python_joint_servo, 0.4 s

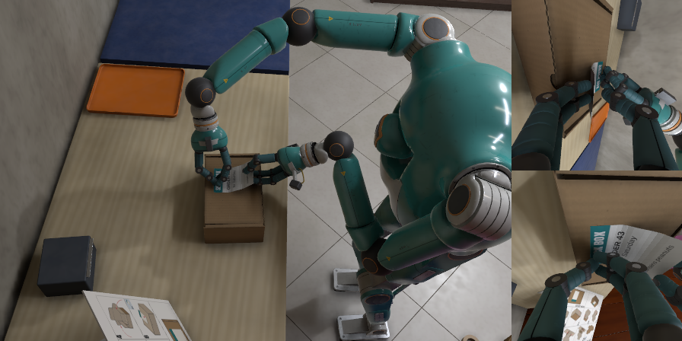R joints 106 32 -93 54 -47 67 27, 574 18 106, -16 45 -88, -98 -13 11, 0, tips 0 -5 145, 12 3 145, -12 4 146. L joints 36 0 -39 123 -32 -94 -140, 485 12 128, 87 1 -50, 50 5 87, 14, tips 0 16 145, 12 -15 147, -12 -15 147. Torso joints 452. Base. Camera 520 757 1171, -4 -59 -81, -100 0 4
right.servo_j([1.846, 0.557, -1.630, 0.946, -0.818, 1.175, 0.472])
right.gripper.move(0.000)
right.move_thumb(0.000, -0.005, 0.145)
right.move_index(0.012, 0.003, 0.145)
right.move_middle(-0.012, 0.004, 0.146)
left.servo_j([0.630, 0.000, -0.673, 2.147, -0.558, -1.639, -2.446])
left.gripper.move(0.014)
left.move_thumb(0.000, 0.016, 0.145)
left.move_index(0.012, -0.015, 0.147)
left.move_middle(-0.012, -0.015, 0.147)
torso.move(0.452)
base.move(0.000, 0.000, 0.000)

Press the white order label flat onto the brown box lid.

right.servo_j([1.843, 0.556, -1.631, 0.945, -0.821, 1.171, 0.470])
right.move_thumb(0.000, -0.003, 0.144)
right.move_index(0.012, 0.002, 0.146)
right.move_middle(-0.012, 0.002, 0.146)
left.servo_j([0.583, -0.029, -0.694, 2.184, -0.613, -1.642, -2.478])
left.move_thumb(0.000, 0.015, 0.145)
left.move_index(0.012, -0.015, 0.146)
left.move_middle(-0.012, -0.015, 0.146)
